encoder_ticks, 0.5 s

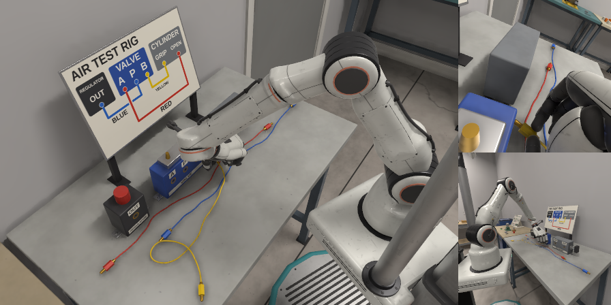R joints -51 30 105 -63 80 132, 504 295 33, 22 3 -98, 24 -97 2, 0, tips 24 49 155, 26 79 157, 9 62 95, -14 59 84, -31 58 77. Torso joints 530. Base. Camera -209 670 957, 58 -34 -74, -51 -86 0
1472,2394,3241,1329,2956,3547,0,24,49,155,26,79,157,9,62,95,-14,59,84,-31,58,77,530,0,0,2048

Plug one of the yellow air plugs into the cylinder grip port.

1482,2356,3296,1324,2925,3557,0,25,58,151,27,71,153,9,64,90,-15,60,80,-31,59,73,530,0,0,2048
